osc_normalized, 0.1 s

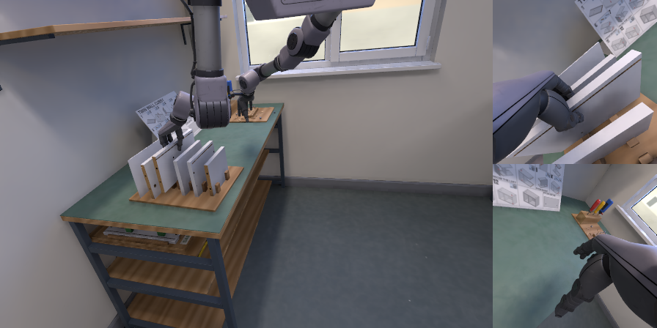R 621 38 984, 0 0 -100, 100 0 0, 96, tips 15 -12 123, 26 105 124, 5 106 125, -16 106 122, -40 102 103. L 421 393 978, 0 0 -100, -62 -78 0, 10, tips 15 -33 124, 21 -58 126, 5 -57 125, -12 -56 122, -29 -54 109. Base. Camera -669 344 1417, 86 -19 -47, -27 -96 -11

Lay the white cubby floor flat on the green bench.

[0.000, 0.000, 0.000, 0.000, 0.000, 0.000, -1.00, 0.000, 0.000, 0.000, 0.000, 0.000, 0.000, 0.000, 0.000, 0.000, 0.000, 0.000, 0.000, 0.000, 0.000, 0.000, -0.001, 0.003, 0.033, 0.000, 0.000, 0.000, 1.00, 0.000, 0.000, 0.000, 0.000, 0.000, 0.000, 0.000, 0.000, 0.000, 0.000, 0.000, 0.000, 0.000, 0.000, 0.000, 0.000, 0.000, 0.000]
